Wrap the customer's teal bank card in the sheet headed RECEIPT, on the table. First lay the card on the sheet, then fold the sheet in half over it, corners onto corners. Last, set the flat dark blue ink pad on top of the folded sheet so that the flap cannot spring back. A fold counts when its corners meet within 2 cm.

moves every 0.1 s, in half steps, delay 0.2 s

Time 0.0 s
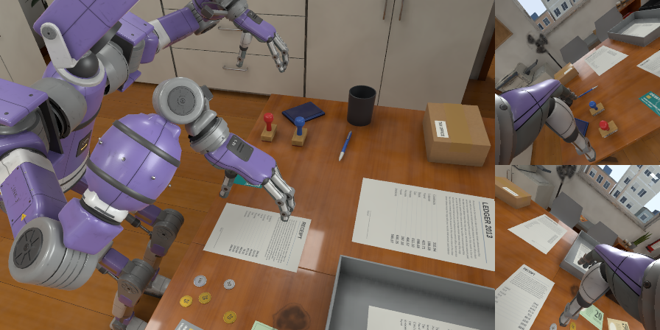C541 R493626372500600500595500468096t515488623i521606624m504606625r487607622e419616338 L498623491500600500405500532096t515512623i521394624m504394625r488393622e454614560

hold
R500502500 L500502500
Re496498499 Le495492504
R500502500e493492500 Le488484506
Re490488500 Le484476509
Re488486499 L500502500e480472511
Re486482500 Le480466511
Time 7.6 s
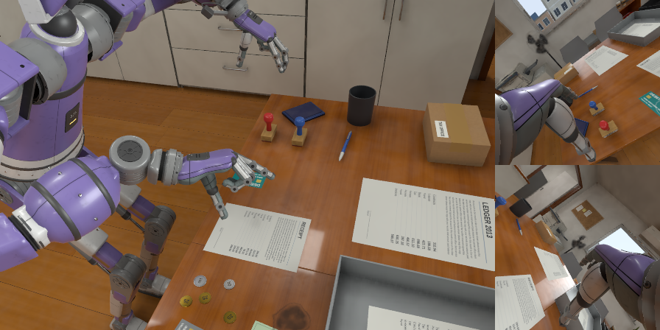C541 R485639383550585485586453522072t515488623i515605624m507544574r490540566e386609331 L498624491500600500405500532096t515512623i523394624m506394625r490460566e443592566

R458538498525526527500e496498499
R468526497518520520500
R478516500513512514500
R490508500504506508500
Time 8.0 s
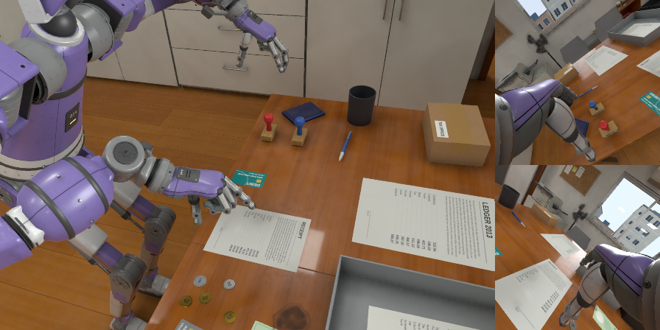C541 R475648383529596496596471495072t515488623i515605624m507544574r490540566e385609331 L498624491500600500405500532096t515512623i523394624m506394625r490460566e443592566

R498502499501502503500
hold
hold
hold
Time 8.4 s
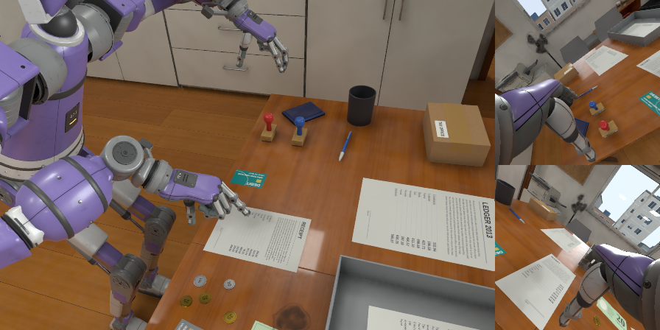C541 R473649383526597498596474492072t515488623i515605624m507544574r490540566e384609331 L498624491500600500405500532096t515512623i523394624m506394625r490460566e443592566

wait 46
R498502503 L499502497
R494512515 L495514482
R490528529499500497500 L490532462
R485552543499500487500 L485550441
R474574555498500474500 L477566424
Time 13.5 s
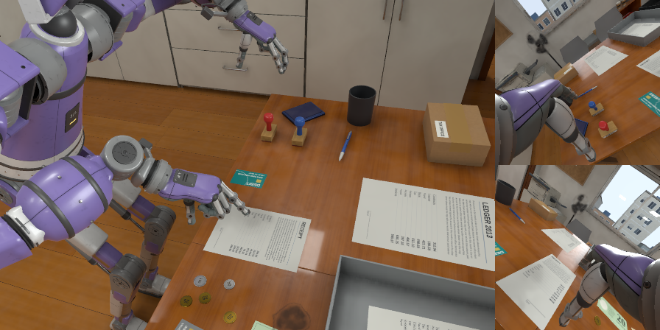C541 R472650386526596498596474492072t515488623i515605624m507544574r490540566e386611332 L497626488500600500405500532096t515512623i523394624m506394625r490460566e446596564

R462590559499500470500e473580532 L476572415
R453594555498500472500e465576537 L479572415
R460582540497500476500e464562531 L477574416499500497500
R474560521498500482500e472540522 L478574422497500491500
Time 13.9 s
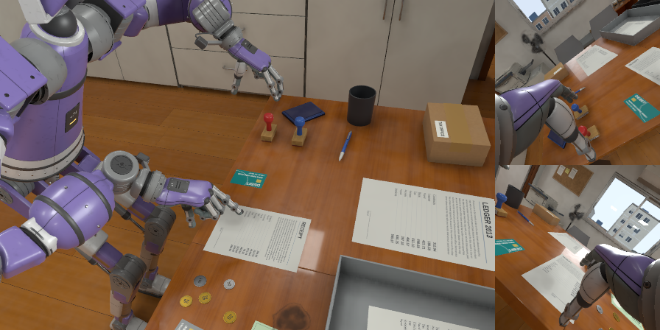C541 R467667397542591497590458492072t515488623i515605624m507544574r490540566e381627339 L492640472500600500405500532096t515512623i523394624m506394625r490460566e457612551

R488532506e483518510 L486574432491500474500
Re493506503 L489576442487500459500
L469574457485500451500
L445576464484500450500
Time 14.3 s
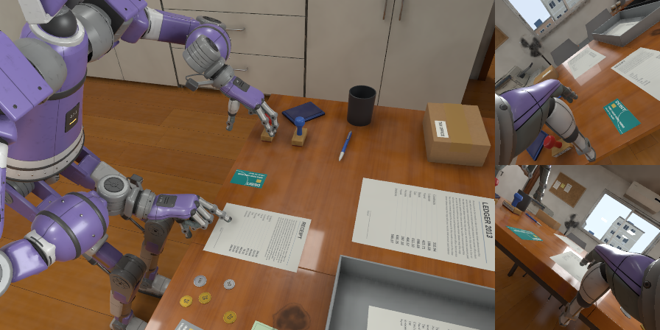C541 R462678401551586496585449493072t515488623i515605624m507544574r490540566e377633342 L489656456512599496406513531096t515512623i523394624m506394625r490460566e457628540

L441574466484500450500
L452574467485500451500
R500500500 L464562475488500460500e449546482
L473546483492502470500
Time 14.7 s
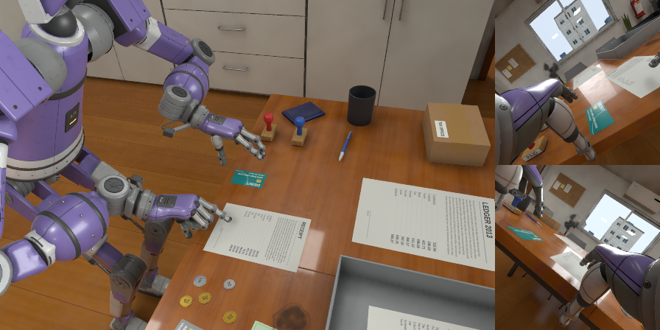C541 R462677401551586495586449493072t515488623i515605624m507544574r490540566e377633342 L480671448546587485417549527096t515512623i523394624m506394625r490460566e442644537

L486524493
L496510499499500494500
hold
hold
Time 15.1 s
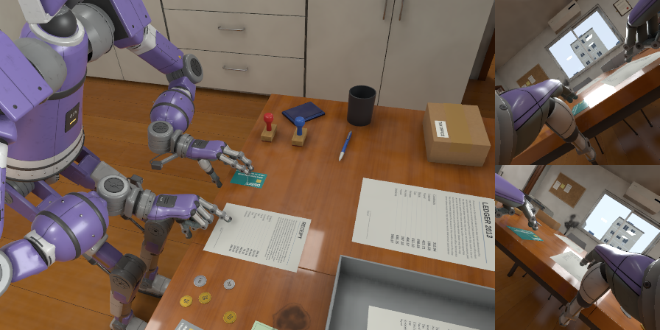C541 R462677401551586495586449493072t515488623i515605624m507544574r490540566e377633342 L475679445561577480427564524096t515512623i523394624m506394625r490460566e437648535

hold
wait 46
R500502500 L500502500
R499516502501498498500 L500514500499500502500
R497530501 L499528502
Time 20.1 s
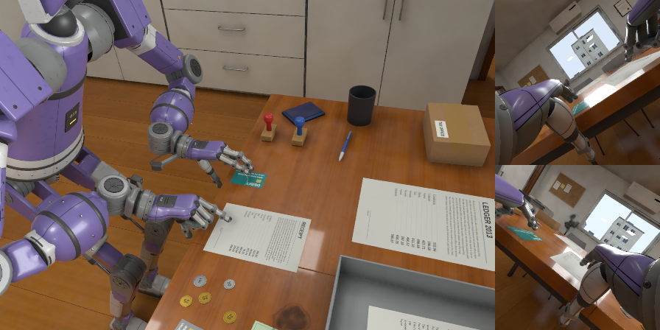C541 R462677401551586495586449493072t515488623i515605624m507544574r490540566e377633342 L476679445561577480427564524096t515512623i523394624m506394625r490460566e437648535

R498530499 L499530502
R497522501 L497522501t500498501i500502501m500503500
R492510502 L496510499499500497500t500495501i500505501
R482506505 L492508502498500496500t500493502i500507502m500504501r500500498
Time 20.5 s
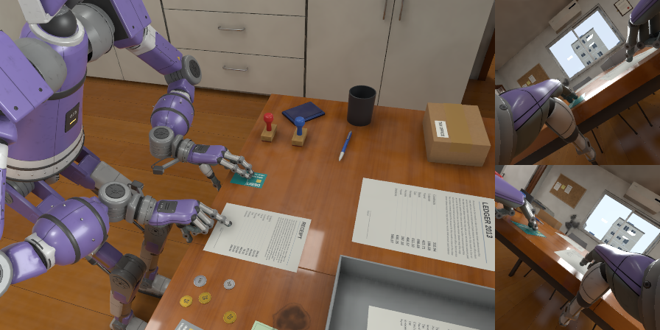C541 R462682401552585496585448493072t515488623i515605624m507544574r490540566e376634343 L476684445561577480427564524096t515512623i523394624m506394625r490459566e436649535

R475506507m499499501 L488508504497502493500
R472508510501500498500 L484506506497502493500t500493502i500509502m500506501r500500497
R473514508499500484500m500498501e480510508 L481504506497500493500t500495501i500508501
R473518508498500472500m500499500e477520516 L480504508498500492500m500505500
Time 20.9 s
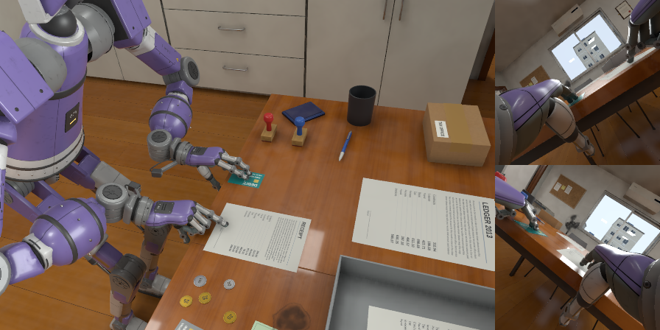C541 R458683403552585496585448493073t515488623i515607623m506544574r490540566e373635343 L474685445564573478430568523095t515506625i523397625m506395626r490459564e434650535

R474522509498500464500m500500499e475526522 L480504508500500493500
R477522509499500463500i500496501e482530526 L481502506499500494500
R482520509499500463500i501496502 L484500506t500499500i500506501m500503500
R488518506498500464500i501495502 L488498504t500498500m500503500
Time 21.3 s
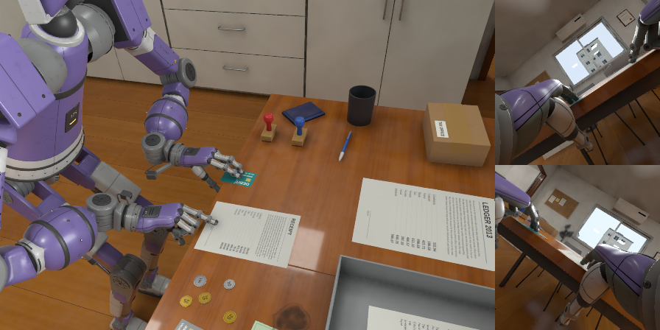C541 R453686404569572495572431494073t515488623i515608622m506543574r490540566e369640347 L470684447569569477435572522086t515501626i523401625m506400626r490459563e431651536

R494512505499500477500i501495502 L493498503m500503500
Ri500494502 Lt500498500i500505500m500503500
hold
Ri500494502 Lt500499500m500502500
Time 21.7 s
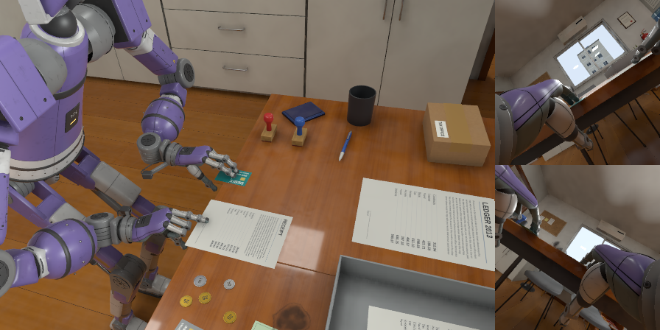C541 R452688405582557494556418495073t515488623i516608623m506543574r490540566e368644351 L468684447569568476435573521081t515499626i523404626m506402625r490459563e431651537

Ri500493502 Lt500498500i500505501m500502500
Lm500503500
hold
Ri500492502
hold
Ri500490503
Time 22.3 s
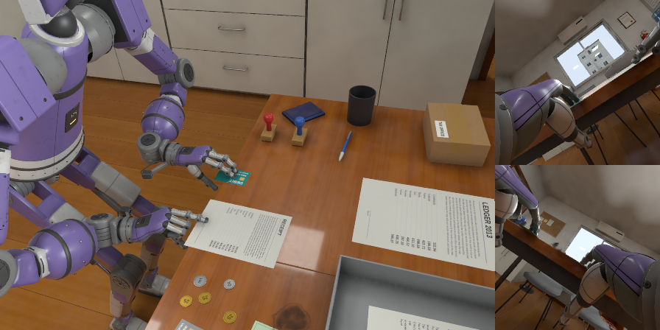C541 R452688406582556494556417495072t515488623i515607623m506543574r490540566e368644352 L468684447569568476435573521076t516496626i524405626m506404625r490459563e431651537

Ri500489503
Ri500487504
Ri500486504 Li500505500
Ri500485504
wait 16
Ri501486503
hold
hold
hold
hold
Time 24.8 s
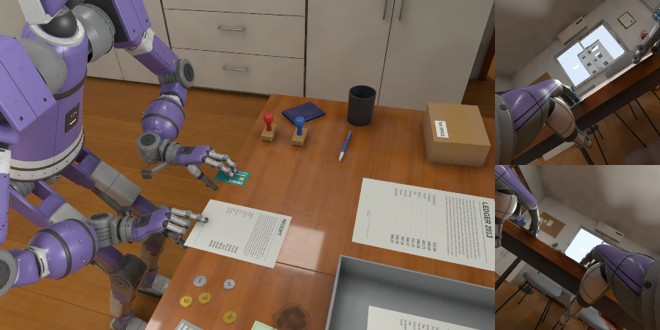C541 R452688406583556494556417495072t515488623i515605624m506543574r490540566e368644351 L468684447569568476435573521076t516496626i524406625m506405625r490459563e431651537

hold
hold
hold
Ri500486503
hold
hold
hold
hold
hold
hold
hold
hold
hold
hold
hold
hold
hold
hold
hold
hold
hold
hold
hold
hold
hold
hold
hold
Ri500486503
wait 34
R500496500
R501486498
R511490495
R519500494
R516512494 Lt500499500i500505501m500502500
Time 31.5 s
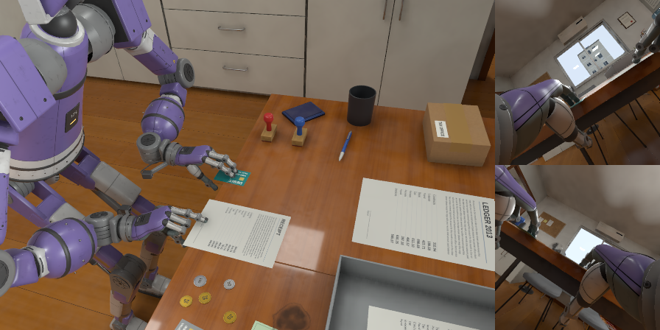C541 R452686405582557494556418495068t515488623i515597625m506543574r490540566e368643351 L468684447569568476435573521076t516496626i524406625m506405625r490459563e431651537

R507522497
R498520499
R492514502 Lm500502500
R488510504
